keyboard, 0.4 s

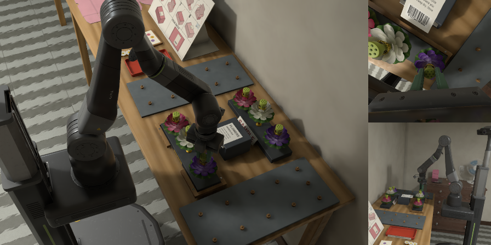R 71 1130 822, 0 100 0, 88 0 -48, 25. Base. Camera 2060, 0 76 65, 100 0 0

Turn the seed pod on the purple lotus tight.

> z15
